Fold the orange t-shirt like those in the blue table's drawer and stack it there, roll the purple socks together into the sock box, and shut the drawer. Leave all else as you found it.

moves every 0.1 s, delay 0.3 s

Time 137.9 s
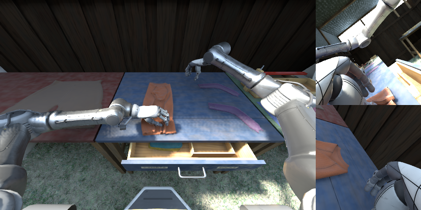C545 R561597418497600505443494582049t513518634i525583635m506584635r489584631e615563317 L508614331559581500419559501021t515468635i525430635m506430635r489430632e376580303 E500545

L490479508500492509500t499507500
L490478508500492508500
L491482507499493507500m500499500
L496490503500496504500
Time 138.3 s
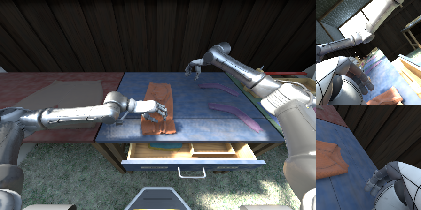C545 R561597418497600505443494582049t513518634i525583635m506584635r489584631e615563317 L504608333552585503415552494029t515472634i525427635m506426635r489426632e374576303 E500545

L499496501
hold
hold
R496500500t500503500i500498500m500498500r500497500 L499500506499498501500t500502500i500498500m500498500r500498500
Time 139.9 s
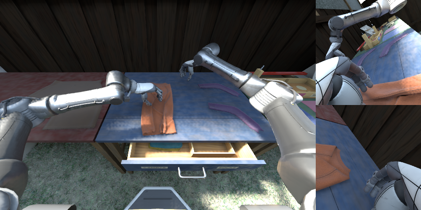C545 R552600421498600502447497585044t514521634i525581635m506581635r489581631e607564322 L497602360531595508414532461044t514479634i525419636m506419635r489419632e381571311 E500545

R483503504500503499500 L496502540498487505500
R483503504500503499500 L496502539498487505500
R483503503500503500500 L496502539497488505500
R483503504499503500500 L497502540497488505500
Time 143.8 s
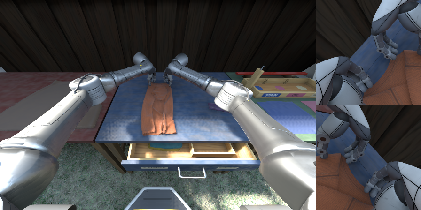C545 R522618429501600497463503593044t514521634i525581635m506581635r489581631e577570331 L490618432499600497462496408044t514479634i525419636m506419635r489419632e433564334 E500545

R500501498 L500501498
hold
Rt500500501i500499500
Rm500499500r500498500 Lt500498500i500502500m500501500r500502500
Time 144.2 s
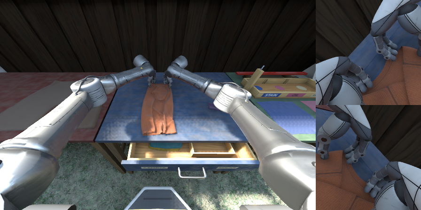C545 R521621429501600497463503593044t514521634i525581635m506581635r489581631e577572331 L490621432499600497462497408043t514479634i525419636m506420635r489419632e433566334 E500545

Rt500504500i500498500r500496500 Lt500495500i500503500r500505500
R501501498t501514497i500493499m500496499r500494500 L499501497t501487498i500507499m500503500r500506500
R501501497t502525494i499486498m500493499 Lt502476494i499513497m500507498r500505500
R501501497t503534488i499481495m500489497r500497500 L499501497t503467489i498519495m500511497r500504500
R501500497t502528489i499482495m500489497r500496500 L499501497t502474491i499516496m500510498r500504500
Rt500515495i499489497m500492498r500494500 L499500496t500487495m500507499r500505500
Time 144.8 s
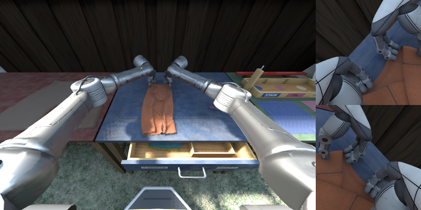C545 R521621429501600497462503593039t514524634i525579635m506579635r489578631e577572331 L490621432499600497462497408037t514475634i525422635m506421635r489423632e433566334 E500545

R500498497t498502501i499495500m500496501r500494500 Lt498496500i500505499m500504500r500505500
R500499497t498500502i499496500r500495500 L499499497t498500502i500504500m500502501r500505500
R501499497t498497503i500496500m500498501r500495500 L499499497t498503502i500503500r500505500
Rt498495503i500497500r500495500 L499499497t498504502i500503500m500502501r500505500
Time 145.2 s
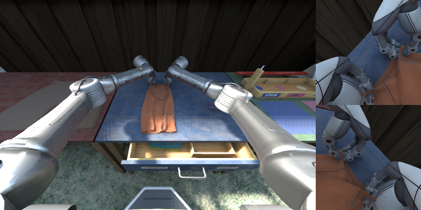C545 R522621428501600497463503593000t519551626i524565632m506568632r489572631e578573330 L490621431499600497462497408001t519450627i524436633m506432633r489428632e432566334 E500545

R501500497t498494503i500498501r500495500 L499500497t498505502i500502500r500505500
R501500497t498495502i500499500m500498500 L499500497t498503502
R501500497t498497501r500497500 L499500497t499499500i500503499m500502500
R501500497t499500500i500498499 L499500497t499495499i499504499m500502500
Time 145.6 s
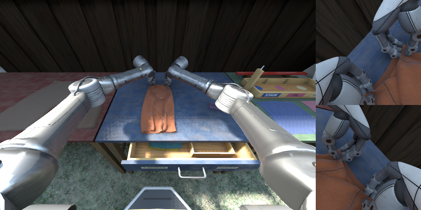C545 R522621428501600497463503593001t519548629i524564634m506566634r489567631e579573330 L490621430499600497462497408001t519452629i524437634m506433634r489433632e431567334 E500545

Rt500506498i500495499m500497500 L499500497t500489496i499508498m500504499r500501499
R501500497t500513495i499492497m500495499 L499500497t501485494i499509497m500505499
Rt502523489i498486494m500492497 L499500497t502479490i498514495m500508498r500502500
R501500497t502526487i498484493m500491496r500498500 L499500497t502475487i498516493m499509497r500502500
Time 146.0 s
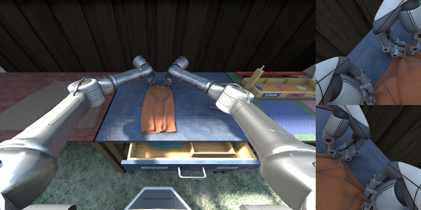C545 R522621427501600497463503593004t518544631i524563634m506565634r489563632e580573330 L489621430499600497462497408001t518454631i524438633m506436634r489437632e431567334 E500545

Rt503527485i498482493m500491496 L499500497t503473486i497518492m499509496r500503500
Rt503527485i498482492m499491496 L499500497t503472485i497519492m499509496e502498501
R500500497t503528485i497480492m499490496r500498499 L499500497t503472484i496520491m500509496r500502500
R500500497t503527485m499490496r500497499 L498500497t503472484i497522491r500502500
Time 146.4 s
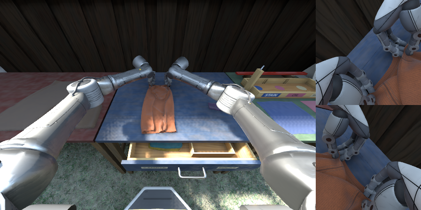C545 R522621427501600497463503593000t518548631i524562633m507562634r489562632e580573330 L489621429499600497462497408000t518453631i525439634m507438634r489439631e430567334 E500545

Rt503527485m500490496 Lt503472484i498523490
Rt503527485i494479491m500489496r500497500 Lt503473485
Rt503527485 Lt503472485
Rt503527485i496477490r500498500 Lt503472484r500501500
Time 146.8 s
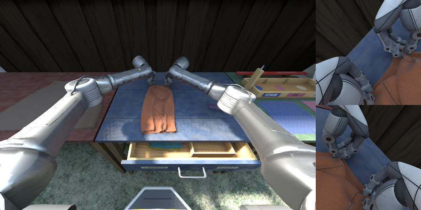C545 R523621426501600498463503593000t519551630i527562635m506561634r489560631e581573330 L489621429499600497462497408000t519450630i519437635m506441633r489441631e428566334 E500545

Rt503527484 Lt503472484m500508497
Rt503528484i503475489r500499500 Lt503473484i502525489
Rt503527484 Lt503473484
R500499498t503527484 L500500498t503473484m500508496
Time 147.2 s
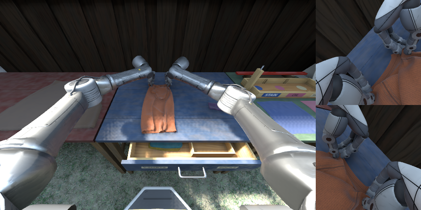C545 R523621426501600498462503593000t519551630i519564635m506559634r489557631e581574330 L489621429499600497462497408000t519449630i519436635m506441633r489443631e428566334 E500545

R500493497t503527484m500490495 L500493497t503473484m500509496r500501500
R500485495t503527484 L500485495t503473484
R500478494t503527484 L500479494t503473484i498525489
R499476493t503527484 L499478492t503473484
R499478491t503527484 L499477490t503473484
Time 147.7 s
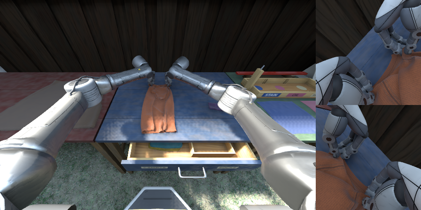C545 R523620426501600497462503593000t519551630i520564635m506559634r489557632e582573330 L489621428499600497462497408000t519449630i523437635m506442633r489443631e428566334 E500545

R499478488t503527484 L499477488501500500500t503472484r500501500
R500477485501500500500t503527484 L499476486502500499500t503472484
R499476485502500501500t503527484 L500476485t503472484
R499477485t503527484 L499477485501500500500t503472484m499510496
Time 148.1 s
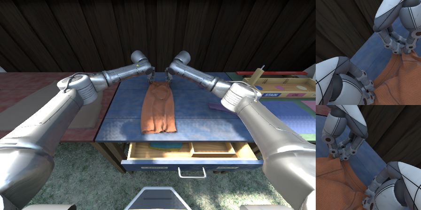C545 R522612423501600498463503593000t519551630i520564635m507559634r489557631e585570330 L489612425499600497462497408000t519449630i526439635m507442634r489444631e424562333 E500545

R499478485501500501500t503527484e509491499 L499477485501500500500t503472484i494524489e490488498
R500479481502500501500t503527484 L499479481502500499500t503472484
R500480477502500501500t503527484 L498480476502500498500t503472484r500501500
R500481475502500501500t503527484 L498482473502500499500t503472483i493524489m499511495
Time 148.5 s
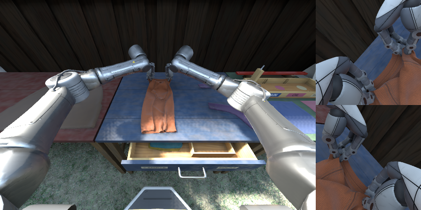C545 R522603418500600500463500593000t519551630i520564635m507559634r489557631e590568329 L488603421500600499462499408000t519448630i526439635m507441634r489445631e417559332 E500545

R499481475502500501500t503527484 L499481474502500499500t503471483
R499482476503500501500t503527484 L499482474502500499500t503471483r500501500
R499482475503500501500t503527484 L499482473502500499500t503471483i494525488
R499485474503500502500t503527484 L499486471503501498500t503471483
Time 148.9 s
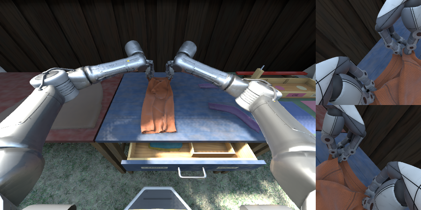C545 R522595411499600503463497593000t519551630i520564635m507559634r489557631e597566326 L488595413501600503462503408000t519448631i528439636m507442635r489445631e409556330 E500545

R500489472503500502500t503527484 L499489470504501498500t503471483r500501500
R500492472503500502500t503527484 L498492469504500498500t503471483i494526488e483502491
R499492472504500501500t503527484 L499491470503500498500t503471483e485498492
R499492472504500501500t503527484 L499492469503500498500t503471482m500511494
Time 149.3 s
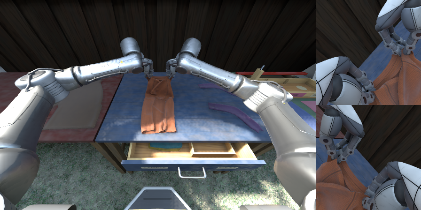C545 R521587400497600509463491593000t519551630i520564635m507559634r489557631e603566324 L487587401503600508462509408000t519448631i526438636m506442635r489446631e401555327 E500545

R499492473504500502500t503527484 L499493471503500499500t503471482
R500494483t503527484 L499495481502500499500t503471482
R500498493t503527484 Lt503471482
Rt503527484 Lt503471482
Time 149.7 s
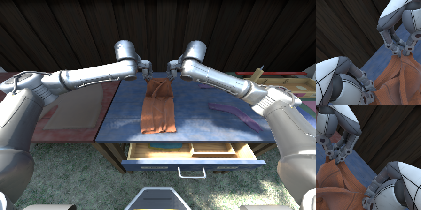C545 R521584389495599515464484592000t519551630i520564635m507559634r489557631e609568320 L487584389506599514462515409000t519448631i527439636m506442635r489447632e394555323 E500545

Rt503527484 L500500500t503471482
Rt503527484 Lt503471482
Rt503527484 Lt503471482
Rt503527484 Lt503471482
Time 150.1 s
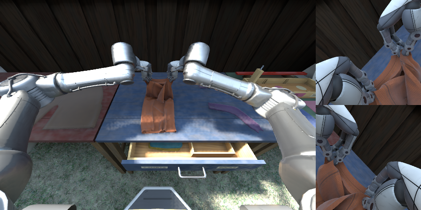C545 R521583385493598517464482592000t519551630i520564635m507559634r489557631e611568319 L487583385507598516463518409000t519448631i527439636m507442635r489447631e392555322 E500545

Rt503527484 Lt503471482
Rt503527484 Lt503471482
Rt503527484 Lt503471482
Rt503527484 Lt503471482
Rt503527484 Lt503471482
Rt503527484 Lt503471482
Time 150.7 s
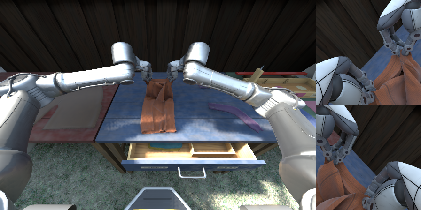C545 R521583385493598516464482592000t519551630i520564635m507559634r489557631e611568319 L487583385507599516462517409000t519448631i527439636m507442635r489447631e392555321 E500545

Rt503527484 Lt503471482
Rt503527484 Lt503471482
Rt503527484 Lt503471482
Rt503527484 Lt503471482
Rt503527484 Lt503471482
Rt503527484 Lt503471482
Rt503527484 Lt503471482
Rt503527484 Lt503471482
Rt503527484 Lt503471482
R500499500t503527484 L500499500t503471482 B499500500
R500499502t503527484 L500499502t503471482 B498500500
R500499503t503527484 L500499503t503471482 B496500500
R500499503t503527484 L500499504t503471482 B495500500
R500499505t503527484 L500499505t503471482 B493500500
R500499507t503527484 L500498507t503471482 B492500500
R500499508t503527484 L500499508t503471482 B491500500
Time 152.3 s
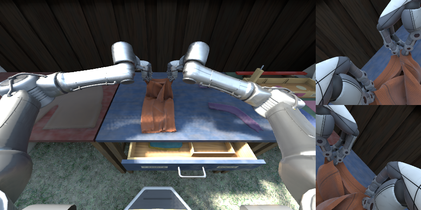C545 R521583386493598516464482592000t519551630i520564635m507559634r489557631e610568319 L487583385507599516462517409000t519448631i527439636m507442635r489447631e392555321 E500545

R500498508t503527484e496497503 L500498509t503471482 B490500500
R500499510t503527484e496497503 L500499510t503471482 B489500500
R500498511t503527484e496497503 L500498511t503471482 B488500500
R501498512t503527484 L500499512t503471482 B487500500
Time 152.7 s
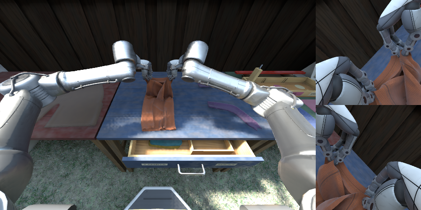C545 R521583389493598516464483592000t519551630i520564635m507559634r489557631e609568320 L487583389507599515462517409000t519448631i527439636m507442635r489447631e393555322 E500545

R500499513t503527484 L500499513t503471482 B486500500
R500499514t503527484 L500499513t503471482 B485500500
R500499514t503527484 L500499514t503471482 B484500500
R500499514t503527484 L500499515t503471482 B484500500
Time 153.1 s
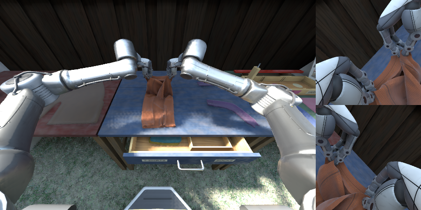C545 R521583394493598516464483592000t519551630i520564635m507559634r489557631e608566321 L487583394507599515462517409000t519448631i527439636m507442635r489447631e395555323 E500545

R500499515t503527484 L500499515t503471482 B483500500
R500499517t503527484 L500499516t503471482 B483500500
R500499517t503527484 L500499516t503471482 B483500500
R500498516t503527484 L499498517t503471482 B482500500
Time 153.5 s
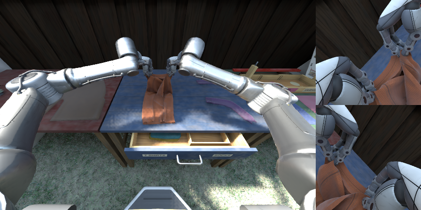C545 R521583400493599516464483592000t519551630i520564635m507559634r489557631e605566323 L487583400507599515462517409000t519448631i527439636m507442635r489447631e398555325 E500545

R500499516t503527484 L499499517t503471482 B482500500
R500498516t503527484 L500498516t503471482 B482500500
R500498516t503527484 L500498516t503471482 B482500500
R500500517t503527484 L500500516t503471482 B482500500
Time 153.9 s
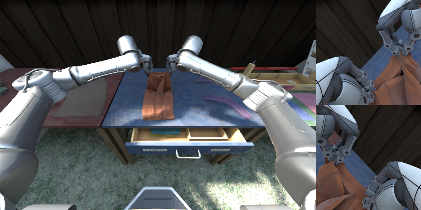C545 R521583407493599516464483592000t519551630i520564635m507559634r489557631e602565324 L487583407507599515462517409000t519448631i527439636m507442635r489447631e401555326 E500545

R500499516t503527484 L500499516t503471482e512495506 B483500500
R500499515t503527484 L500498516t503471482e512496505 B484500500
R500499515t503527484 L500498515t503471482 B484500500
R500498515t503527484 L500499514t503471482 B484500500
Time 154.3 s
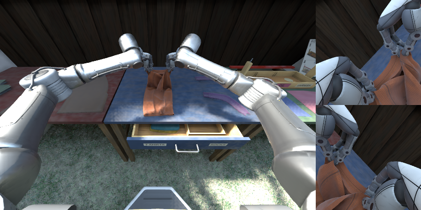C545 R521583415493599516464483592000t519551630i520564635m507559634r489557631e598564327 L487583415507599515462517409000t519448631i527439636m507442635r489447631e405554328 E500545

R500499513t503527484 L500499513t503471482 B485500500
R500498512t503527484 L500498513t503471482 B486500500
R500499512t503527484 L500499512t503471482 B486500500
R500499511t503527484 L499500511t503471482 B487500500
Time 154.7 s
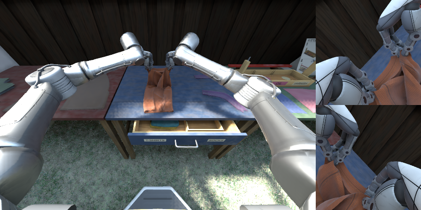C545 R521583422493599516464483592000t519551630i520564635m507559634r489557631e593562328 L487583421507599515462517409000t519448631i527439636m507442635r489447631e409553330 E500545

R500499510t503527484 L500499510t503471482 B488500500
R500498509t503527484 L501498509t503471482 B490500500
R501499508t503527484 L500499508t503471482 B491500500
R500498507t503527484 L499499507t503471482 B492500500
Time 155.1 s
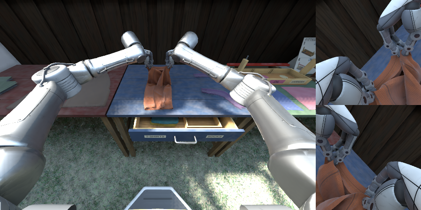C545 R521583427493599516464483592000t519551630i520564635m507559634r489557631e589561330 L487583427507599515462517409000t519448631i527439636m507442635r489447631e413552332 E500545

R500499505t503527484 L500499505t503471482 B493500500
R500498504t503527484 L500498504t503471482 B494500500
R500499503t503527484 L500498503t503471482 B496500500
Rt503527484 Lt503471482 B497500500
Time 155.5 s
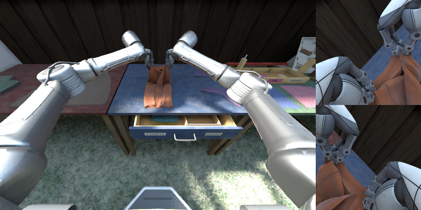C545 R521583431493598516464483592000t519551630i520564635m507559634r489557631e586560331 L487583431507599515462517409000t519448631i527439636m507442635r489447631e417552333 E500545

R500499500t503527484 L500499500t503471482
Rt503527484 Lt503471482
Rt503527484 Lt503471482
Rt503527484 Lt503471482
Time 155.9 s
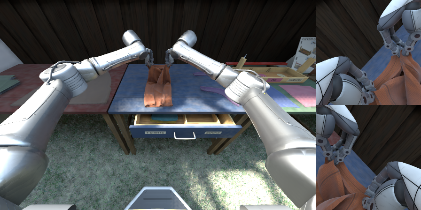C545 R521583433493598516464482592000t519551630i520564635m507559634r489557631e585560332 L487583433507599516462517409000t519448631i527439636m507442635r489447631e419552333 E500545

Rt503527484 Lt503471482
Rt503527484 Lt503471482
Rt503527484 Lt503471482
Rt503527484 Lt503471482
Rt503527484 Lt503471482
Rt503527484 Lt503471482
Rt503527484 Lt503471482
R500498498t503527484 L500498498t503471482
R500494494501500500500t503527484 L499494494501500500500t503471482
R500490490503500501500t503527484 L499490490503500499500t503471482
R500487487503500501500t503527484 L498487487503500499500t503471482
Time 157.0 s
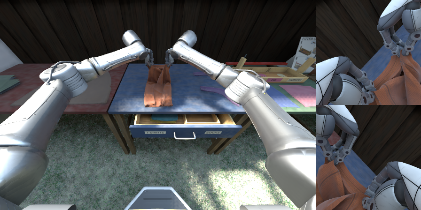C545 R521583433493598516464482592000t519551630i520564635m507559634r489557631e585560331 L487583433507599516462517409000t519448631i527439636m507442635r489447631e419552333 E500545

R499487487503500501500t503527484 L499487487503500499500t503471482
R500488488503500501500t503527484 L498487488503500499500t503471482
R500490487503500501500t503527484 L499490487503500499500t503471482
R499495481503500502500t503527484 L498496481504500498500t503471482
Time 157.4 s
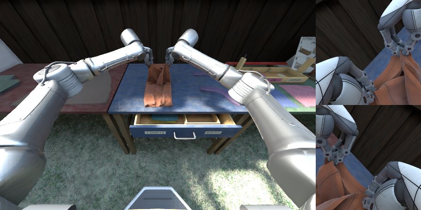C545 R521579429492598520464479591000t519551630i520564635m507559634r489557631e588560330 L487579430508598519463521410000t519448631i527439636m507442635r489447631e415552332 E500545

R499502474505500502500t503527484 L499502473505500498500t503471482
R499506471506500503500t503527484 L498506469506500497500t503471482
R500507470506500503500t503527484 L499507469506500497500t503471482
R500507471505500502500t503527484 L499508469505500498500t503471482e480517488
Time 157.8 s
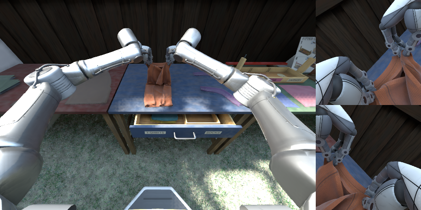C545 R521576423491596525465473590000t519551630i520564635m507559634r489557631e593562328 L486577423510596525463527411000t519448631i527439636m507442635r489447631e408553330 E500545

R500508471505500502500t503527484 L499508470505500498500t503471482e482516488
R500512472505500503500t503527484 L499512471505500497500t503471482e485522488
R500517474506500503500t503527484 L499517472506500497500t503471482e486526487
R500520475506499502500t503527484 L500520473506501498500t503471482
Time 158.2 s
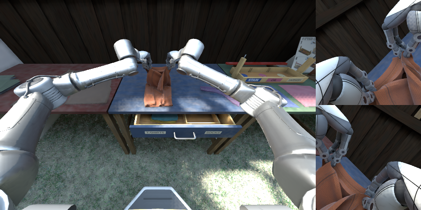C545 R520579412487593533466464587000t519551630i521564635m507559634r489557631e602571323 L486579411513593533464536414000t519448631i527439636m507442635r489447631e398560325 E500545

R500520475505499502500t503527484e511525483 L500520474505501498500t503471482
R500519475505500502500t503527484e510525482 L500520474505500497500t503471482
R500519475506500503500t503527484e507527481 L500520475506500497500t503471482
R500522479505500502500t503527484 L500522478505500498500t503471482
